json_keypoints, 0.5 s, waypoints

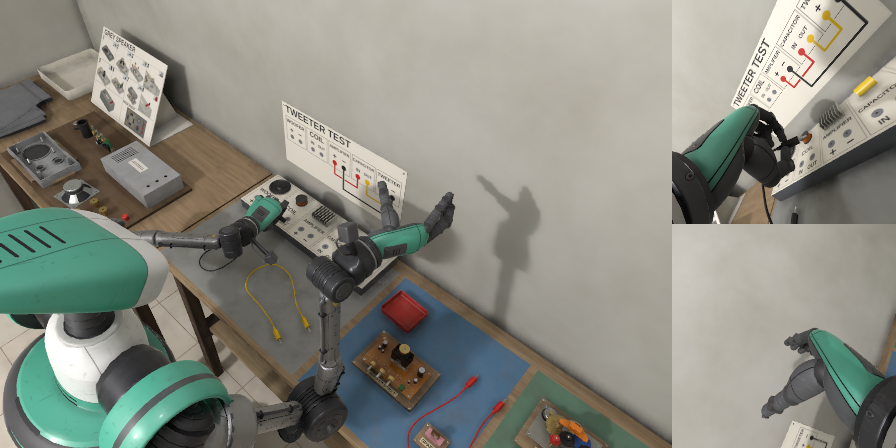R 563 -257 1337, 86 50 12, 51 -86 -5, 96, tips 15 -12 123, 21 106 124, 4 106 125, -13 107 122, -28 104 102. L 601 192 927, 55 34 -77, -81 -3 -59, 2, tips 18 -33 107, 20 -56 108, 6 -45 66, -10 -41 59, -22 -41 54. Base. Camera 6 -599 1940, 49 47 -73, 70 -72 1
{"right": {"points": [460.3, -317.3, 1322.2, 533.7, -207.5, 1339.8, 592.6, -307.3, 1334.2], "thumb": [14.9, -12.0, 123.1], "index": [21.1, 105.7, 124.2], "middle": [3.9, 106.3, 125.3], "ring": [-12.5, 106.7, 121.6], "little": [-28.1, 104.4, 102.2]}, "left": {"points": [535.6, 151.6, 1019.3, 592.5, 192.0, 921.0, 610.1, 192.6, 933.9], "thumb": [18.2, -33.5, 106.7], "index": [19.5, -56.1, 108.3], "middle": [6.4, -44.5, 66.4], "ring": [-10.0, -41.5, 58.6], "little": [-21.6, -40.7, 53.7]}, "base": [0.0, 0.0, 0.000]}

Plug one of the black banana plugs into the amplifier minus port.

{"left": {"points": [543.2, 124.0, 1014.4, 616.5, 171.9, 931.8, 631.3, 164.9, 943.2], "thumb": [18.1, -36.5, 105.3], "index": [19.8, -51.7, 106.3], "middle": [6.4, -44.1, 66.7], "ring": [-10.2, -41.7, 58.3], "little": [-21.0, -40.4, 54.2]}, "base": [0.0, -0.2, 0.000]}
